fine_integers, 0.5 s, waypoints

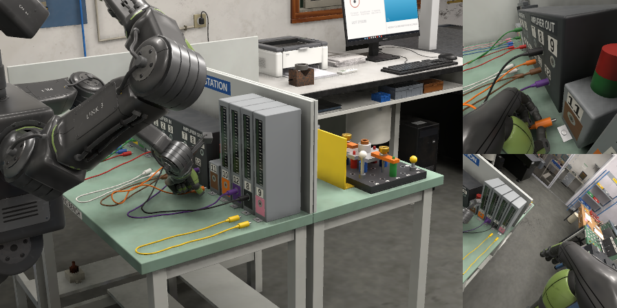R 302 -167 440, 0 0 -100, 100 0 0, 96, tips 15 -12 123, 21 106 124, 4 106 125, -13 107 122, -28 104 102. L 605 268 2, 50 1 -86, -1 -100 -2, 1, tips 18 -33 106, 19 -56 107, 7 -43 72, -10 -40 64, -21 -39 57. Base. Camera -263 -1325 710, 50 81 -31, 85 -53 -3
30220,-16710,44004,-22213,-22202,18,9600,1496,-1204,12306,2111,10565,12424,395,10633,12532,-1254,10668,12163,-2814,10436,10223,60459,26774,234,-30204,268,-8167,136,1766,-3337,10635,1851,-5617,10745,662,-4327,7158,-1025,-4048,6363,-2122,-3900,5731,0,0,0

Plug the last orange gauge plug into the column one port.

30159,-16642,44033,-22215,-22203,8,9600,1492,-1200,12307,2113,10562,12425,393,10631,12533,-1256,10666,12164,-2816,10434,10224,58838,21654,4112,-30276,260,-8007,22,1831,-4109,10293,1951,-5022,10470,668,-4336,6582,-1016,-4095,5888,-2101,-3955,5374,5,-3,3
